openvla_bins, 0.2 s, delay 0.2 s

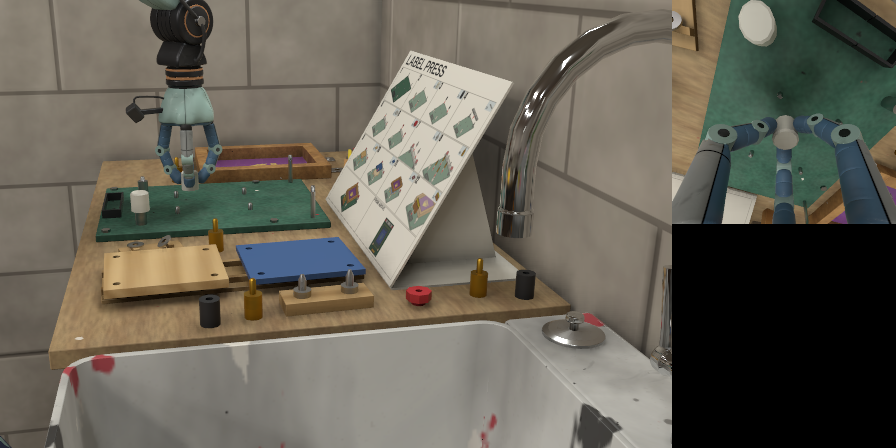R -242 -79 1298, -1 95 30, -14 -30 94, 22, tips 0 -17 146, 17 10 146, -17 10 146. Base. Camera 391, 1 -95 -30

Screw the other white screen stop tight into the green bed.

111 120 145 128 55 104 13 128 128 128 128 128 128 128 128 128 128 128 128
